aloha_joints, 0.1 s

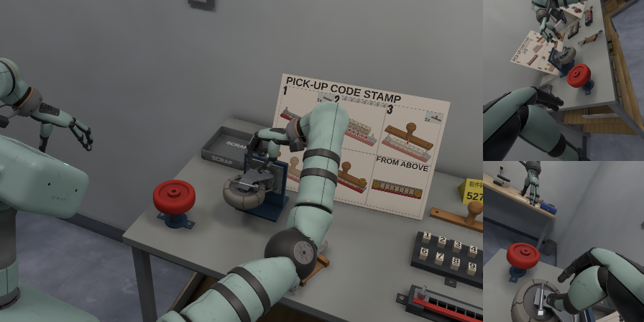R joints 98 50 -31 46 153 -123 7, 640 -192 1037, -25 28 -93, 36 92 18, 12, tips 13 22 105, 13 57 105, 5 37 62. L joints -15 129 56 107 151 -67 10, 480 201 1055, -1 0 -100, -64 76 0, 81, tips 13 10 103, 18 -89 104, 3 -90 105. Torso joints 122. Base. Camera -156 -493 1682, 74 31 -60, 41 -91 3
[-0.254, 2.258, 0.971, 1.869, 2.637, -1.165, 0.177, 1.00, 0.013, 0.010, 0.103, 0.018, -0.089, 0.104, 0.003, -0.090, 0.105, 1.717, 0.865, -0.537, 0.811, 2.674, -2.152, 0.125, 0.15, 0.013, 0.022, 0.105, 0.013, 0.057, 0.105, 0.005, 0.037, 0.062, 0.122, 0.000, 0.000, 0.000]

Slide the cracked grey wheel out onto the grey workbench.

[-0.254, 2.258, 0.970, 1.870, 2.636, -1.165, 0.178, 1.00, 0.013, 0.010, 0.103, 0.018, -0.089, 0.104, 0.003, -0.090, 0.105, 1.581, 0.892, -0.395, 0.867, 2.650, -2.056, 0.303, 0.15, 0.013, 0.022, 0.105, 0.013, 0.057, 0.105, 0.005, 0.037, 0.062, 0.123, 0.000, 0.000, 0.000]
